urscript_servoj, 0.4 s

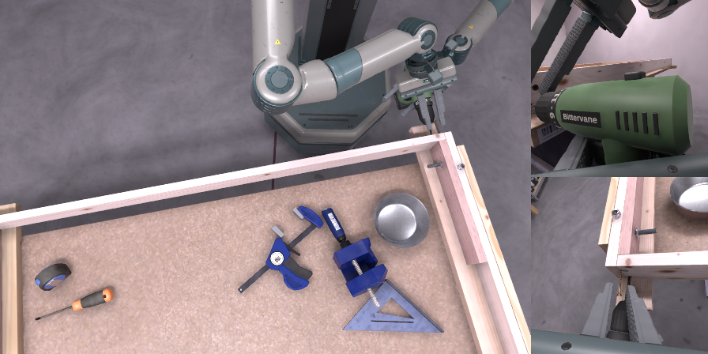R joints 79 2 -97 122 -141 80 118, 465 196 75, 44 43 -79, 19 -90 -39, 22. L joints -27 38 -21 131 -80 8 -76, 393 113 18, 70 -72 -3, -71 -70 8, 55. Torso joints 625. Camera 909 -225 1050, -28 -2 -96, -3 100 -1
servoj([1.3763, 0.0425, -1.7015, 2.1207, -2.4599, 1.3998, 2.0645]) # right
rq_move(212) # right
servoj([-0.4738, 0.6713, -0.3662, 2.2923, -1.3884, 0.1313, -1.3195]) # left
rq_move(145) # left
set_torso([0.625])

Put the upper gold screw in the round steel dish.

servoj([1.4145, 0.0626, -1.6540, 2.0198, -2.2093, 1.2805, 1.9092]) # right
servoj([-0.4495, 0.7228, -0.4068, 2.2938, -1.3749, 0.0838, -1.3158]) # left
rq_move(150) # left
